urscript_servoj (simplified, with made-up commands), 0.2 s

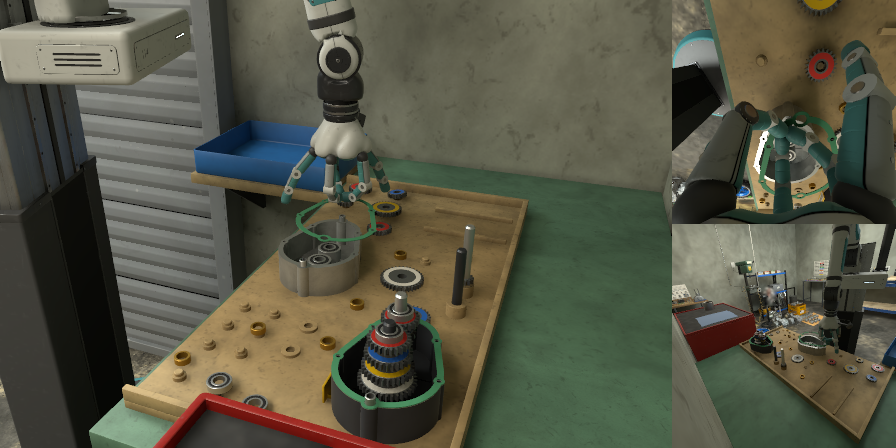R joints 1 44 122 1 14 69, 473 -6 99, 1 0 -100, 33 -95 0, 0, tips 0 -6 131, 94 -31 143, 6 7 133, -6 5 133, -93 -30 143. Torso joints 837. Base. Camera 527 -1002 527, -6 90 -43, 100 6 0
servoj([0.0195, 0.7604, 2.1299, 0.0194, 0.2444, 1.2009])
rq_move(255)
set_thumb([0.000, -0.006, 0.131])
set_index([0.094, -0.031, 0.143])
set_middle([0.006, 0.007, 0.133])
set_ring([-0.006, 0.005, 0.133])
set_little([-0.093, -0.030, 0.143])
set_torso([0.837])
set_base([0.000, 0.000, 0.0000])

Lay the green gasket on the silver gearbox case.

servoj([0.0541, 0.7690, 2.1739, 0.0075, 0.1968, 1.1778])
set_thumb([0.000, -0.005, 0.130])
set_middle([0.002, 0.004, 0.130])
set_ring([-0.003, 0.004, 0.130])
